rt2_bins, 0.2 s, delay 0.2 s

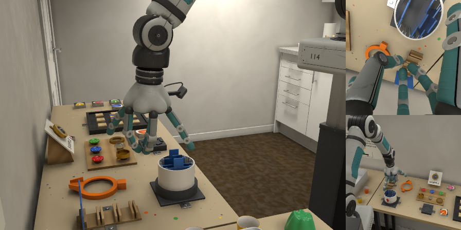R 614 -149 139, 8 -6 -99, 73 68 2, 14, tips 0 -15 146, 101 -33 139, 10 12 147, -9 12 147, -99 -32 140. Base. Camera 919 472 437, -50 -81 -31, -85 53 -1

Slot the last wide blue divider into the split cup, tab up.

0 164 132 127 133 131 70 234 128 128 128 129 128 127 128 128 127 129 128 127 126 127 126 128 128 128
